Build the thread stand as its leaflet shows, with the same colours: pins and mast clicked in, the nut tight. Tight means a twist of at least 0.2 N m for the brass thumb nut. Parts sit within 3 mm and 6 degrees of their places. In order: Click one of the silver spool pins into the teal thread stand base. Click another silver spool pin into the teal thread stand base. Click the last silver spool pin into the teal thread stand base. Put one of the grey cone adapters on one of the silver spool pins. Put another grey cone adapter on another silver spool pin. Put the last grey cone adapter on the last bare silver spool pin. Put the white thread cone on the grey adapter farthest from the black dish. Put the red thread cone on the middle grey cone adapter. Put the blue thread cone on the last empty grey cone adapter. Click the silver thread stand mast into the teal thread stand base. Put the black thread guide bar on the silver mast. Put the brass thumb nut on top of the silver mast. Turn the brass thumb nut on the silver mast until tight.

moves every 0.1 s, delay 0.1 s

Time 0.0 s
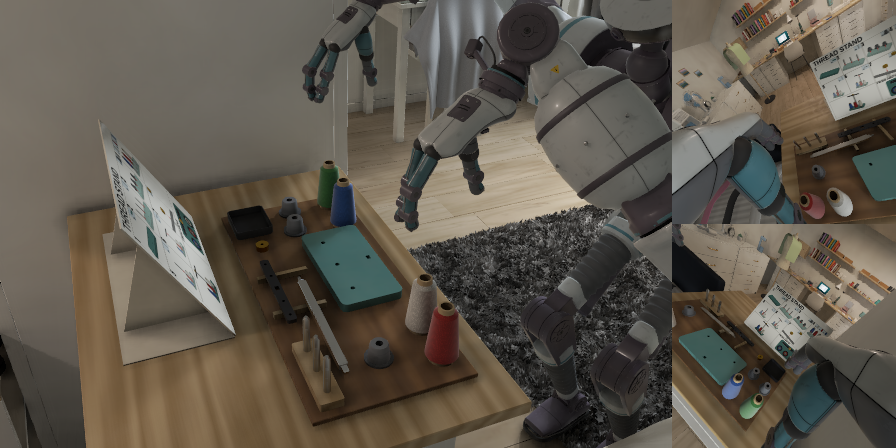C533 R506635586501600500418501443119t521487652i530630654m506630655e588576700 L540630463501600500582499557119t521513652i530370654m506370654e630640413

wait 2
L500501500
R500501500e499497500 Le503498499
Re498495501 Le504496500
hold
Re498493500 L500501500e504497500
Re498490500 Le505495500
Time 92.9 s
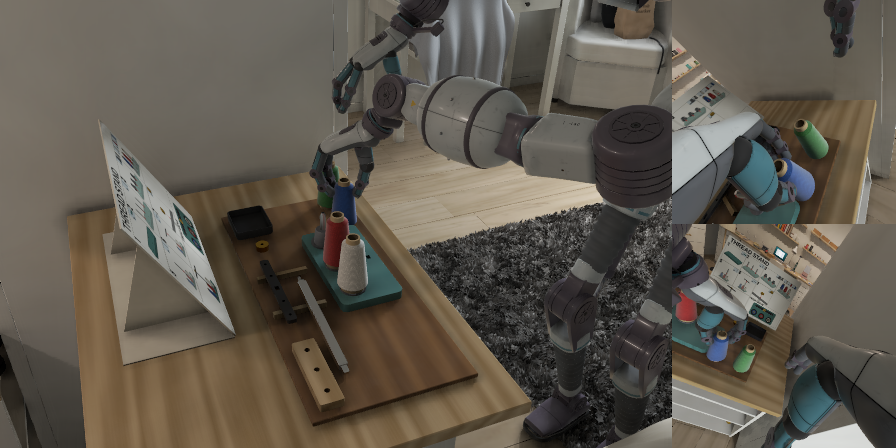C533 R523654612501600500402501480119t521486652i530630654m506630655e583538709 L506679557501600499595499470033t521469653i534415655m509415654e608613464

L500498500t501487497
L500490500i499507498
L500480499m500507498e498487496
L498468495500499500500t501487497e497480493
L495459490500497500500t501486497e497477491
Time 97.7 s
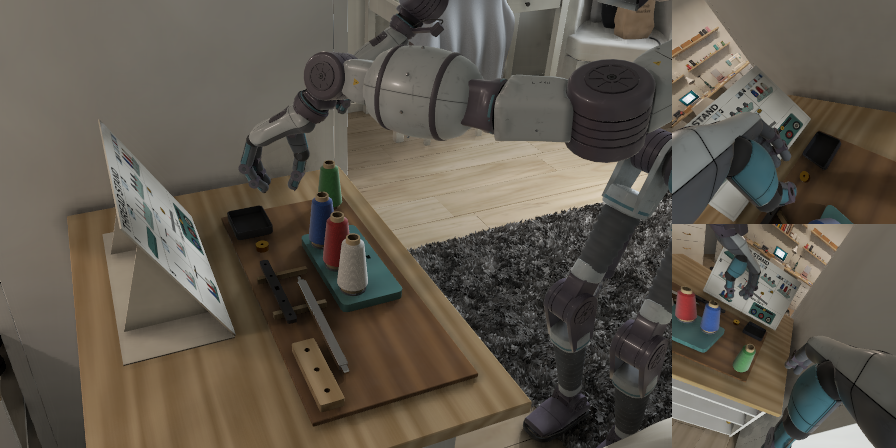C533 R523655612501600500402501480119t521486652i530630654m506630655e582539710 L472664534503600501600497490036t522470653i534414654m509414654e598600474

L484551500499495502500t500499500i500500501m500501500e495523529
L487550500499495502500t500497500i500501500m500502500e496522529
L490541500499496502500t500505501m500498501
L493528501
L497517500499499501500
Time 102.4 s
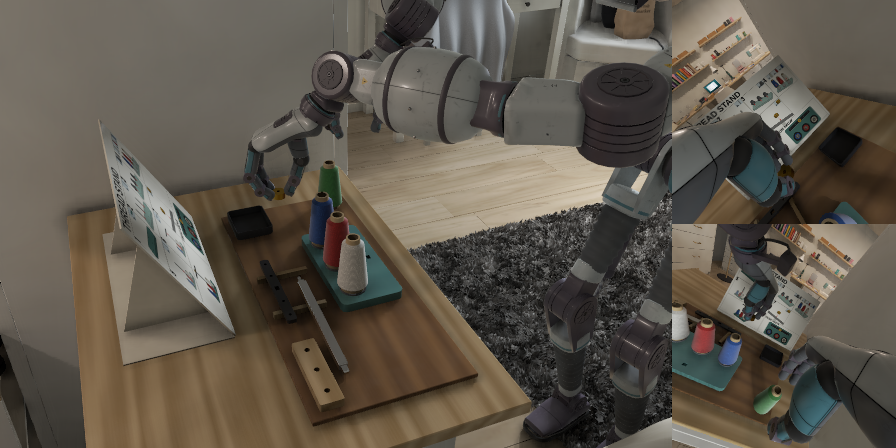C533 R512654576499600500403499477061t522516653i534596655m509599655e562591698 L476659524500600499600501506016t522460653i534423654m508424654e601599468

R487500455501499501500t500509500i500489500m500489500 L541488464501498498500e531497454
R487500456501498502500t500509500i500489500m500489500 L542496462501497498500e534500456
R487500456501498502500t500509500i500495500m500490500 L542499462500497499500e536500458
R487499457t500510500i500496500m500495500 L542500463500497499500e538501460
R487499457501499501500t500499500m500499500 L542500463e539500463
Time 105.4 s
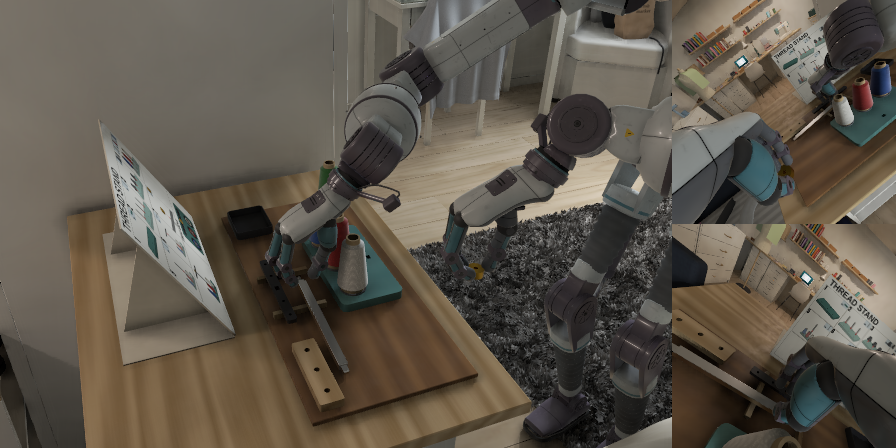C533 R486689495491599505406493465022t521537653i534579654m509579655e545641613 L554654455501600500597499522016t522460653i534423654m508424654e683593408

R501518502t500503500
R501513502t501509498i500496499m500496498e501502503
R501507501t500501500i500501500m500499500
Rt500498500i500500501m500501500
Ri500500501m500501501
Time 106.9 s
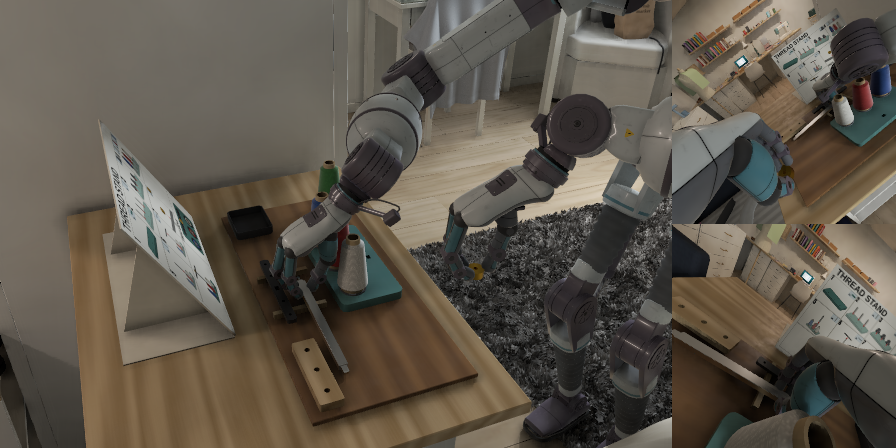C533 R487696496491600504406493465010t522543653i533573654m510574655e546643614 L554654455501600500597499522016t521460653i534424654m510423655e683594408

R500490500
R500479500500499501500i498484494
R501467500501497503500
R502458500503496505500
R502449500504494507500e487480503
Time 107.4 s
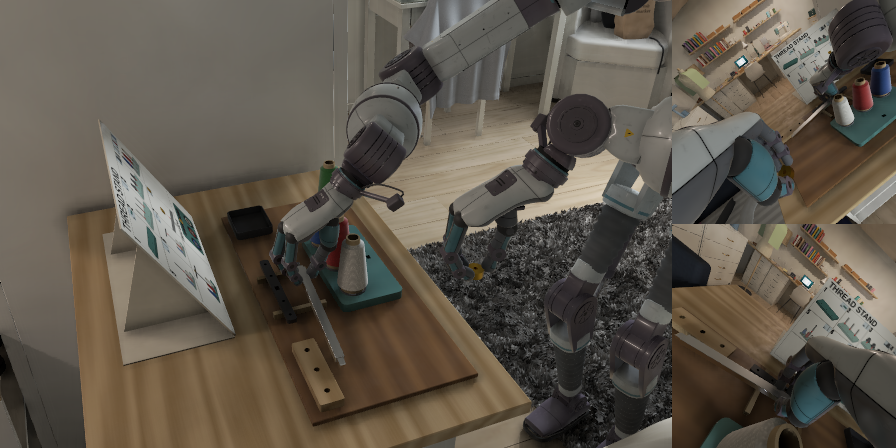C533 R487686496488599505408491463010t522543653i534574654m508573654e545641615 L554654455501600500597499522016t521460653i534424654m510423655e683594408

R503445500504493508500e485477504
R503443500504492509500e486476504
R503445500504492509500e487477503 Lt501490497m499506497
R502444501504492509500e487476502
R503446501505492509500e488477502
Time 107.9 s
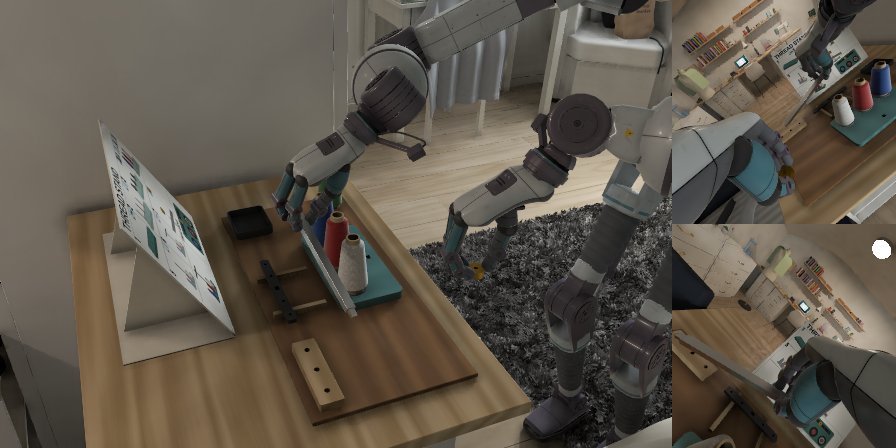C533 R487657496471595510416479450010t522543653i534574654m508573654e538629617 L554654455501600500597499522016t521460653i534424654m509423654e683593408

R505451503505492510500e490479505
R507460504505490512500e492482510
R511476507506489513500e496488516
R513488509506489513500e498492520
R515496510506488513500
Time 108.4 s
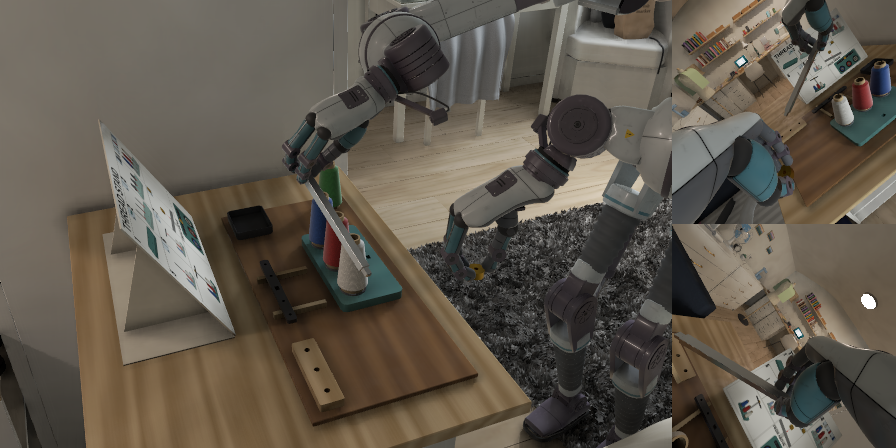C533 R490636498449585512433469433010t522543653i534574654m508573654e533620621 L554654455501600500597499522016t521461653i533424654m509424654e683594408

R515501512506488514500t502531487
R515502512506488514500
R515502512506489514500
R515503512506489514500
R514503512506488514500
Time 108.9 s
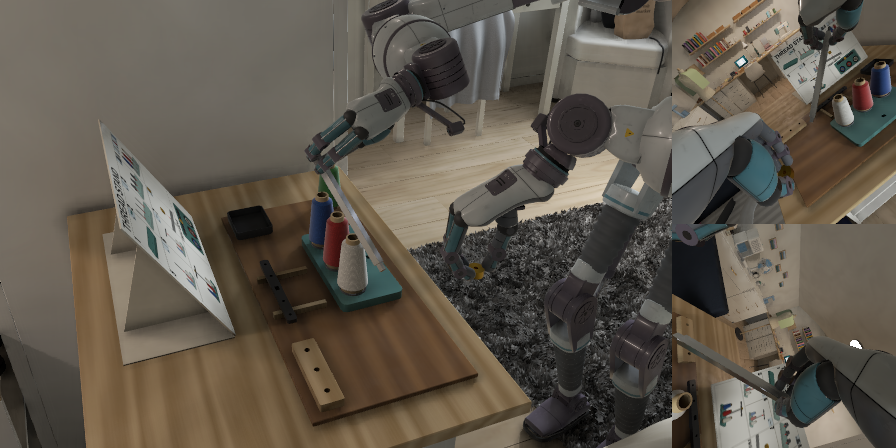C533 R497636504427568507458463417010t521543653i534573654m508573654e535618634 L554654455501600500597499522016t521461653i533424654m509424654e683594408

R514502512506488513500 Lt502490497m500505498
R514503512507488513500e505491527
R514503512507488514500e505490527
R514502513506488514500
R514504513506488514500
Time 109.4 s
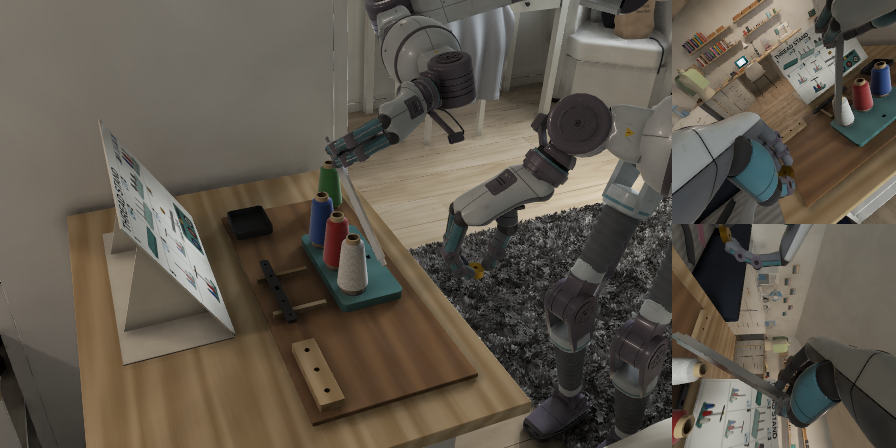C533 R504636510412546495487467406010t521543653i534573654m508573654e537614649 L554654455501600500597499522016t522461653i533424654m509424654e683593408

R513502512506488514500
R513503513506489514500
R513503513506489514500
R512502513506488514500
R512502513506488514500
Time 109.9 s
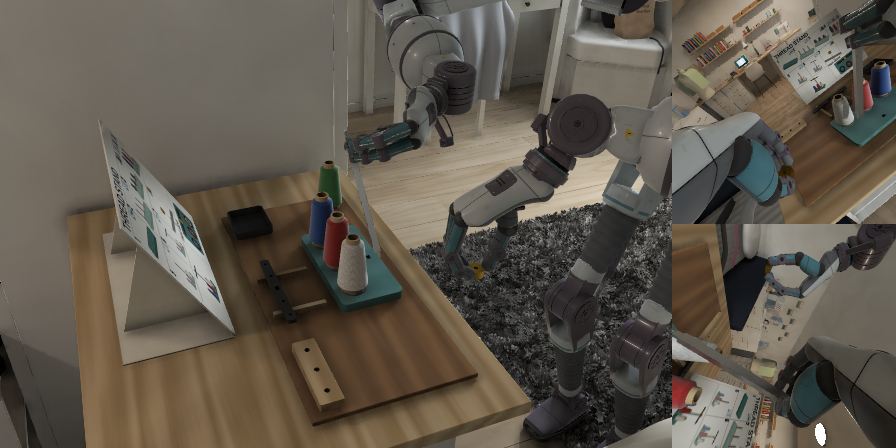C533 R511636516405524480515478404010t521543653i534573654m508573654e542611663 L554654455501600500597499522016t522461653i533424654m509424654e683594408

R512503513507488514500
R512502512506488514500
R510502511505490512500e508486520
R508502509505492510500
R504500506503494507500
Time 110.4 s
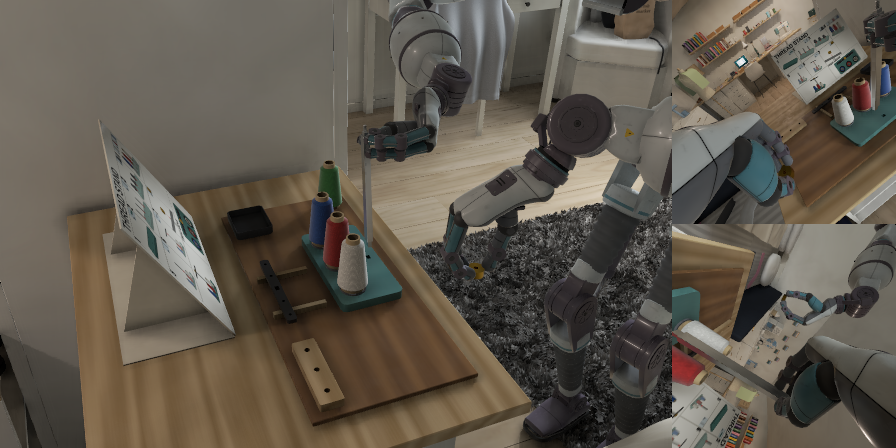C533 R517636521408504462538495408010t521543653i534573654m508573654e547605675 L554654455501600500597499522016t522461653i533424654m509424654e683594408

R503502504502496504500
hold
L500499500
hold
hold
R501507501501499499500
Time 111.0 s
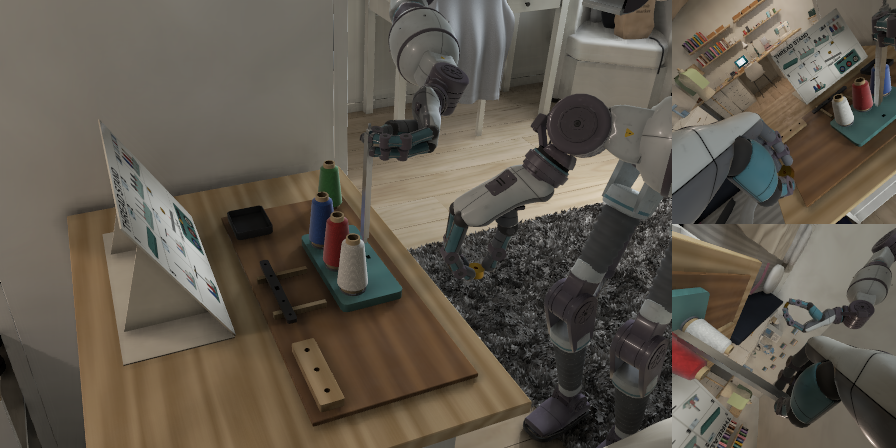C533 R519637522410500457543500410010t521543653i534573654m508573654e549603679 L554654455501600500597499522016t522461653i533424654m509424654e683593408

R502515501502498499500
R502520501503498499500
R502519501502498499500
R501514501501498499500
R500508500
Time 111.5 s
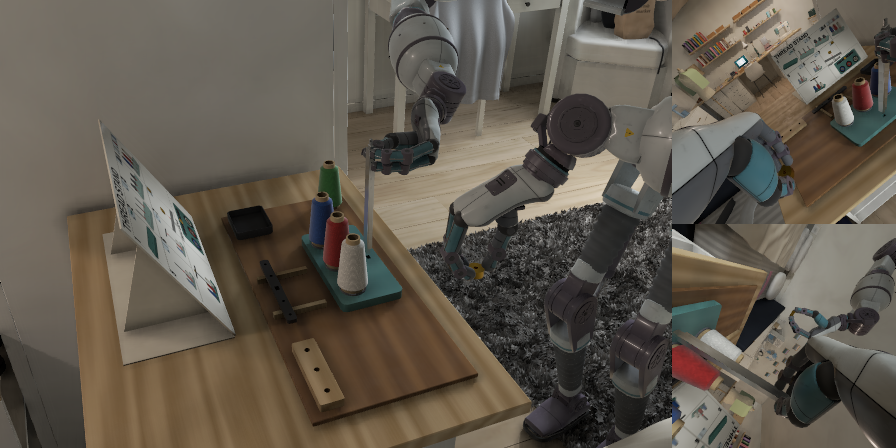C533 R520645523411503454546502411010t521543653i534573654m508573654e550604679 L554654455501600500597499522016t522461653i533424654m509424654e683593408

R500505500
R501505500t502531487i497483493m500485493
R500505500
R500506500
hold
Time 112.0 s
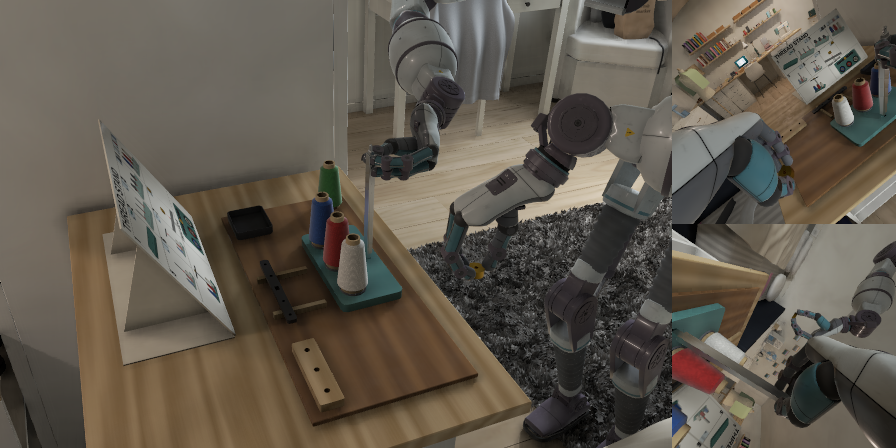C533 R520647523411503454546502411010t521543653i533573654m509573654e550606679 L554654455501600500597499523016t522461653i533424654m509424654e683593408

R500506501501500499500
hold
hold
R499499500
R499493500
R499486500
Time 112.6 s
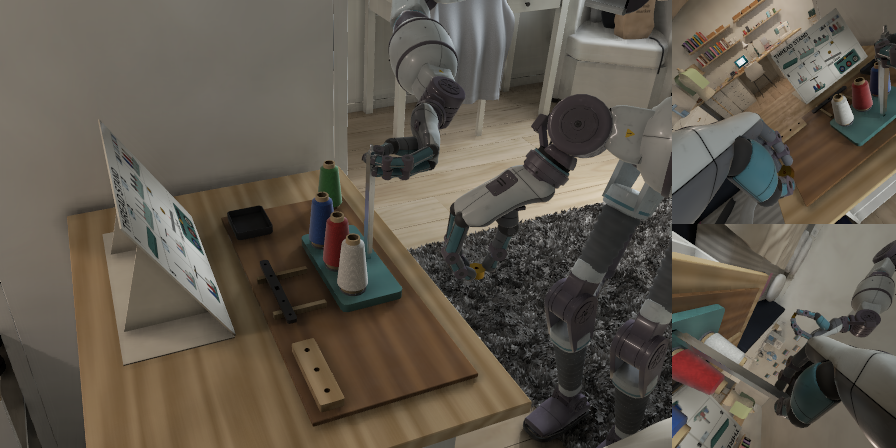C533 R520647523411504454546502411010t521543653i533573654m510573654e550606679 L554654455501600500597499522016t522461653i533424654m509424654e683594408

R500481501
R501481501
R501483500e497490501
R500490500
hold
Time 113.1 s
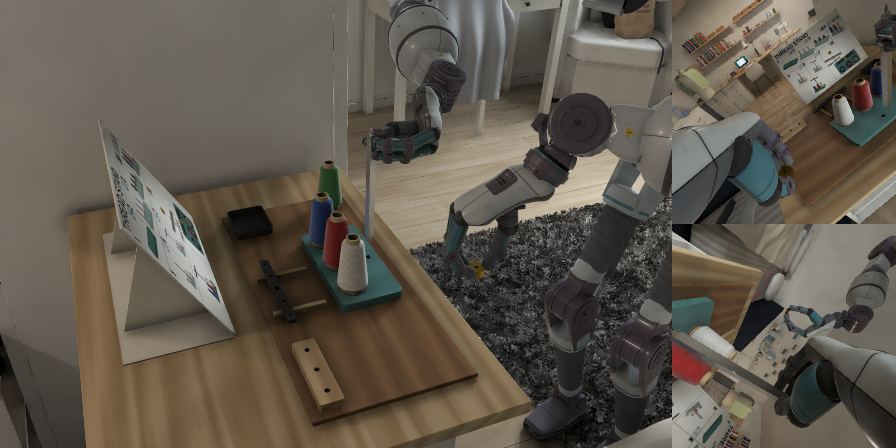C533 R520638523411504454546502411010t521543653i534573654m510573655e549601680 L554654455501600500597499522016t522461653i533424654m509424654e683593408

hold
hold
R501507500499500500500 Lt500490497i499505498
R501514500498501500500
R500518500497501500500
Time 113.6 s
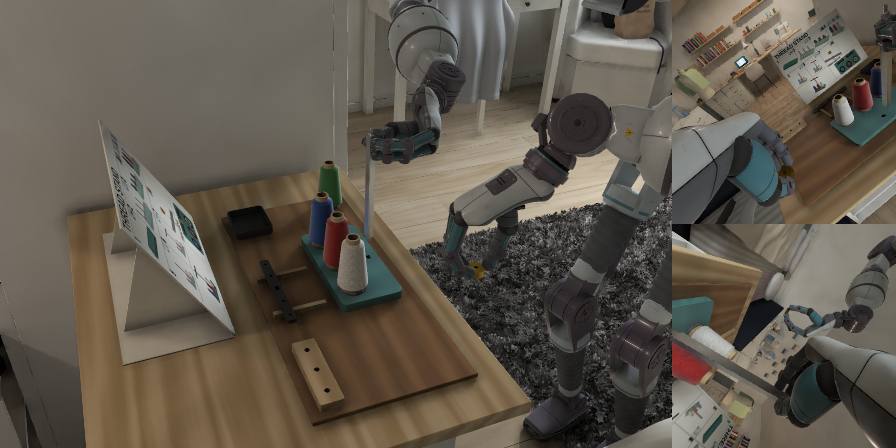C533 R520640523411504454546501411010t521543653i534573654m510573655e549601680 L554654455501600500597499522016t522461653i533424654m509424654e683594408

R500516499497500501500
R500512500
R500508501
R500505500
R501505500
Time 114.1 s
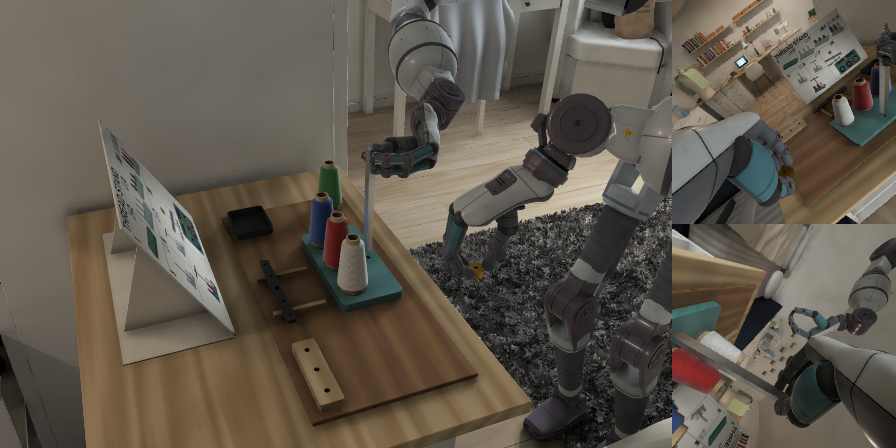C533 R520646523411502454546499411010t521543653i534573654m510573655e550607679 L554654455501600500597499522016t522461653i533424654m509424654e683594408

R500506500
R500506500
hold
Rt504531487m498484493
hold
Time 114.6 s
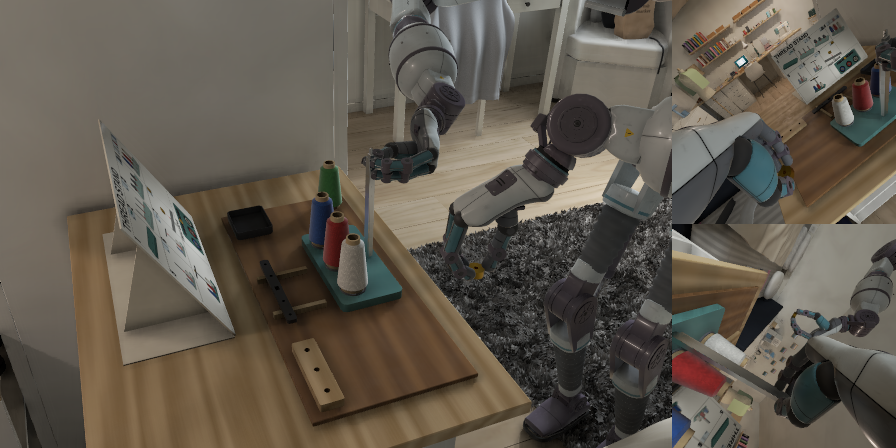C533 R520649523411502454546499411010t521543653i534573654m510573655e551608679 L554654455501600500597499522016t522461653i533424654m509424654e683594408

R500500500
hold
R500503500
R500506500
R500506500
R500505500
R500506500
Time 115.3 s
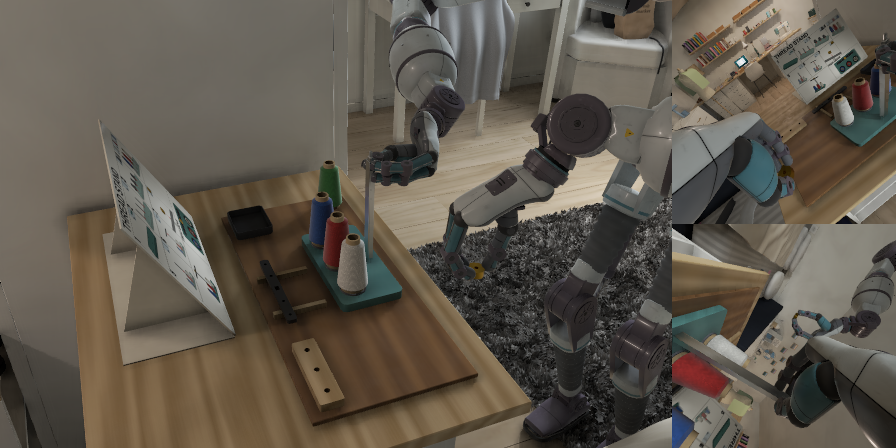C533 R520650523411502454546499411010t521543653i534573654m509573655e551609679 L554654455501600500597499522016t522461653i533424654m509424654e683594408

R500507500
R499507500
hold
hold
R500504500
R500501500e498496499
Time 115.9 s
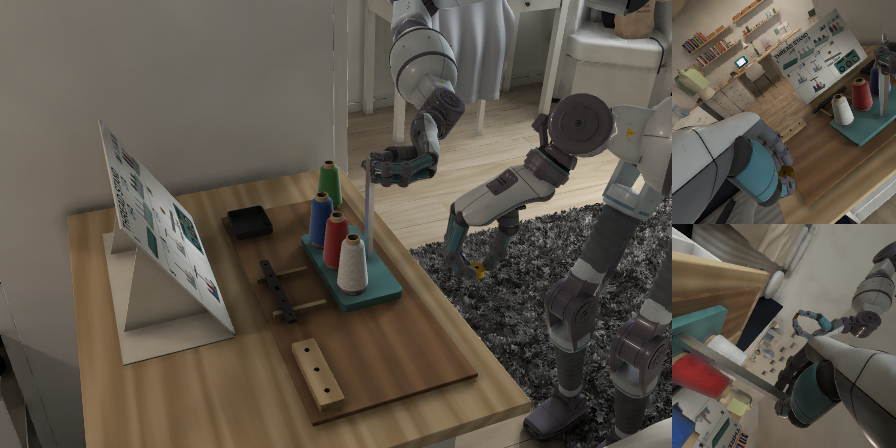C533 R520651523411501454546499411010t520543653i533572654m509573655e551610678 L555654455501600500597499522016t522461653i533424654m509424654e683594408

R499499500
R499497500
hold
R500498500
hold
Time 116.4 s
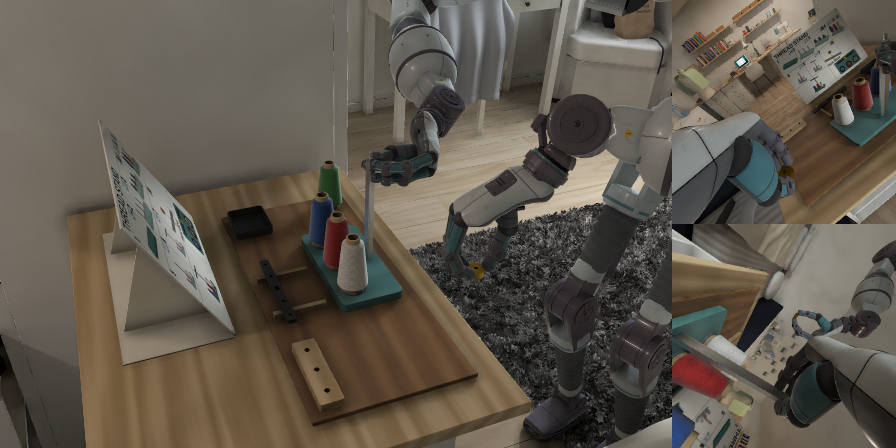C533 R520650523411502454546499411010t521543653i534573654m509573655e550608678 L554654455501600500597499522016t522461653i533424654m509424654e683594408

hold
Rt503524491i498488495m499488494
Rt501508498i499496499m500496499
Rt500499500i500501500m500501500
hold
Rt499500500
Rt499500500i500501500m500501500
Rt499498500i500503500m500503500
Rt499495499i500506500m500506499
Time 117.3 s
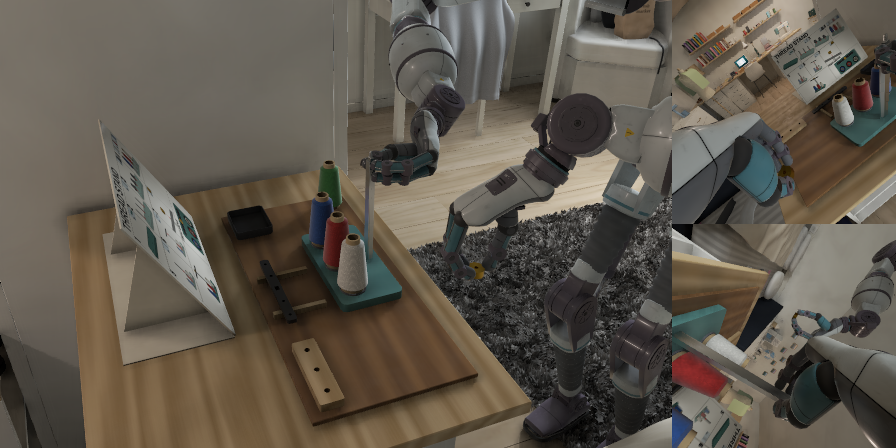C533 R520650523411502454546499411015t522540653i534575654m509575655e550608678 L554654455501600500597499522016t522461653i533424654m509424654e683594408

Rm500504499
Rt500498500i500502500
R500499500t500498500i500501500m500502500
R500490500t500497500i500503500m500503500
R500479500500501499500t500497500
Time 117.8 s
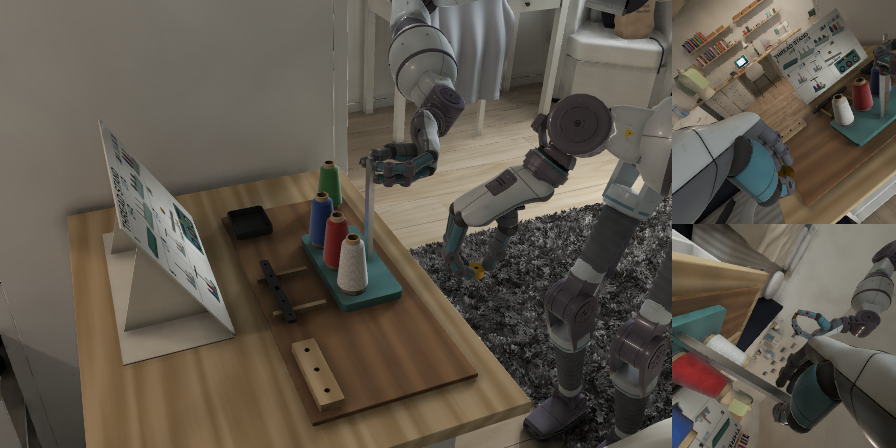C533 R520650523411502454546499411024t521536653i534580654m509581654e550608678 L554654455501600500597499522016t522461653i533424654m509424654e683594408

R498467499499502497500
R495462497498504495500t500500501i500499500m500499500
R489471494496507491500t500504500i499499500
R485485491495510488500t500501500e489499485
R483494490494511486500
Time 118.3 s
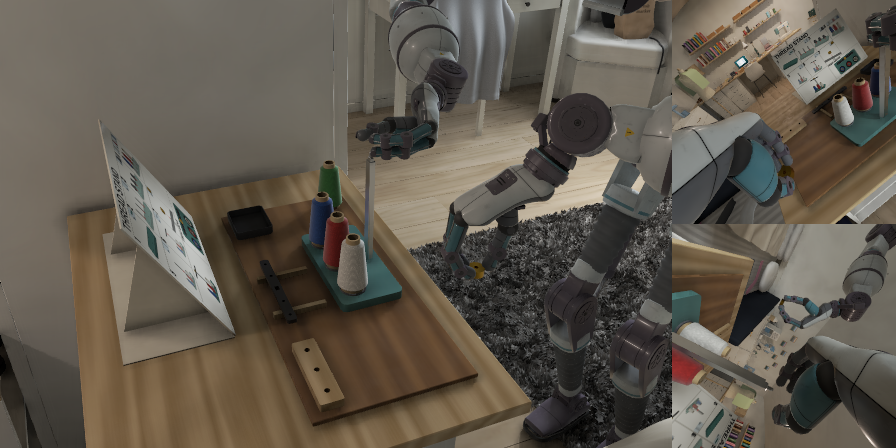C533 R517635522409507460540493409028t521534653i534582654m509582654e548603678 L554654455501600500597499522016t522461653i533424654m509424654e683594408

R482496490494511485500
R482498490494511485500i501500500
R483497490494512486500
R483497490495512486500m500501500
R482497490495511486500
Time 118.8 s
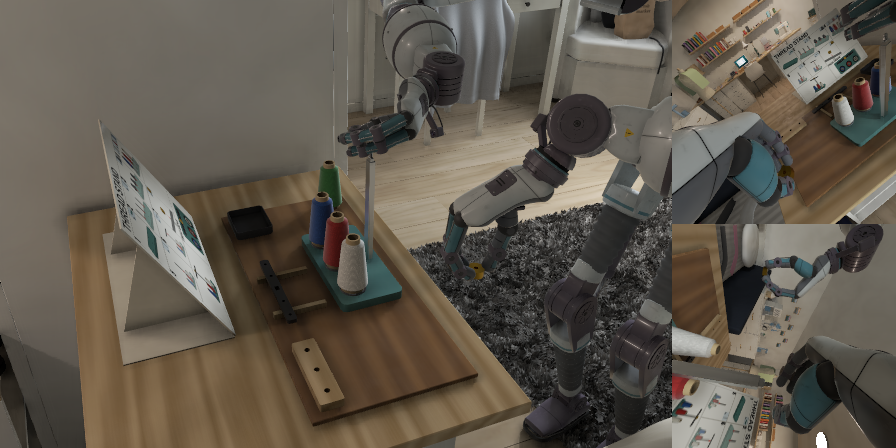C533 R507634517407528477516475404028t521534653i534582654m509582654e543606668 L554654455501600500597499522016t522461653i533424654m509424654e683593408

R481497490494511486500e490502478
R482497491494512485500
R482497491494512485500
R482497490494511486500
R481497491494511486500
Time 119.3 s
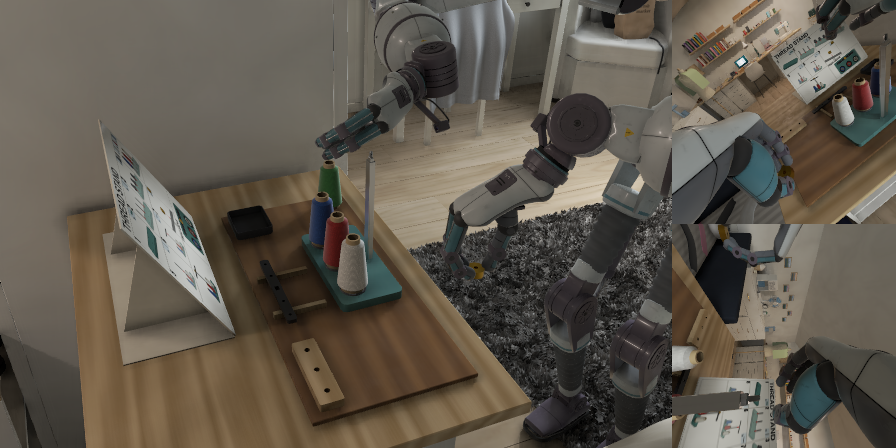C533 R498634513414551492487465407028t521534653i534582654m509583654e538608656 L554654455501600500597499522016t522461653i533424654m509424654e683593408

R481497491494511486500
R481497491495511486500
R480497491495511486500e492499477
R480497491494512486500e492498477
R481498491494512486500
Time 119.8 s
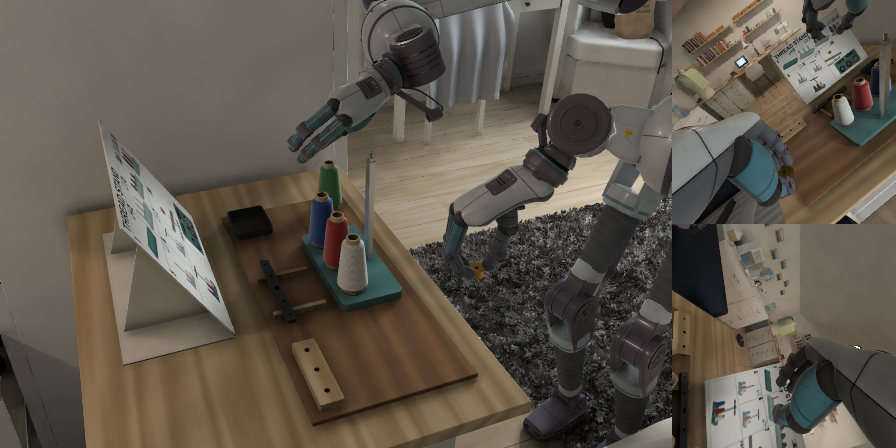C533 R488633509430571502459463417028t521534653i534582654m509583654e534609644 L554654455501600500597499522016t522461653i533424654m509424654e683593408

R480497491494511486500
R480498492494511486500
R480499492494511486500
R481501492495511486500
R481506492494511486500
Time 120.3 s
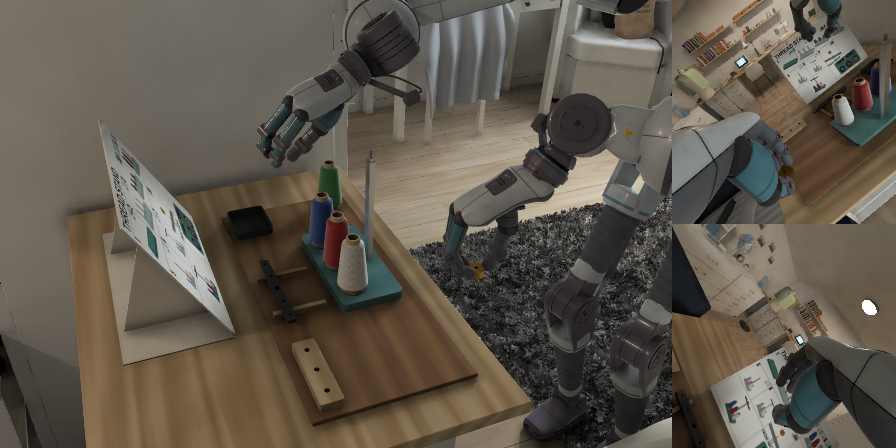C533 R478634504452588506434469432028t521534653i534582654m509583654e531610632 L554654455501600500597499522016t522461653i533424654m509424654e683594408

R483515494494511486500e499504482
R488531497495510488500e502510488
R493544498496508491500e505517493
R496554499496507492500e508522496
R497555500496507492500e509522497
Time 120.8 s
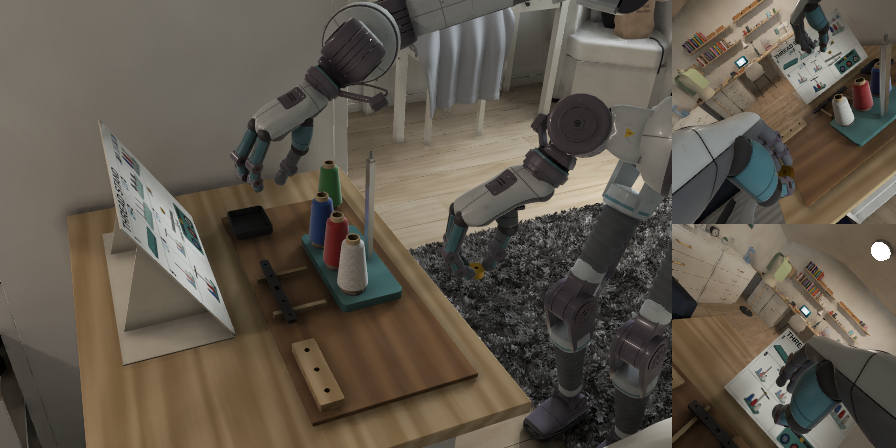C533 R472646501476597505416481449028t521534653i534582654m509583654e531614624 L554654455501600500597499523016t522461653i533424654m509424654e683594408

R498554500496506492500
R499556500497506492500
R498555500497506493500
R498552499497506493500e509519494
R498543500497505494500e507514495
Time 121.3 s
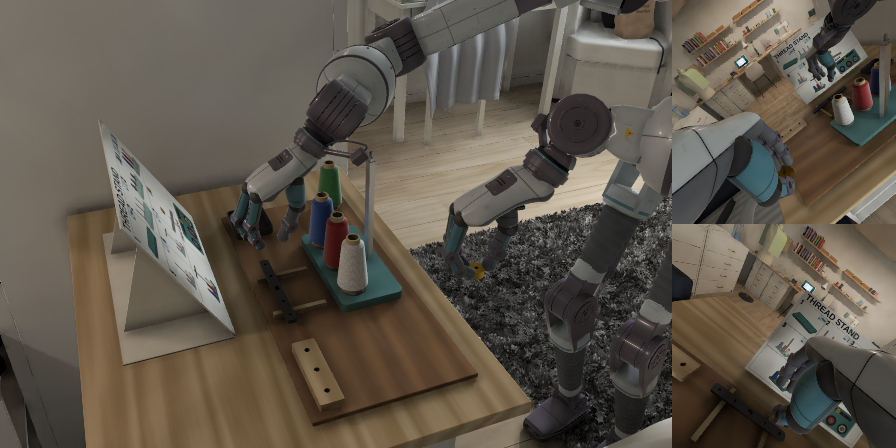C533 R472675501491600501409492460028t521534653i534582654m509583654e537626621 L554654455501600500597499522016t522461653i533424654m509424654e683594408

R499530500498503496500
R500515500499502499500
hold
hold
R500499501500500500500
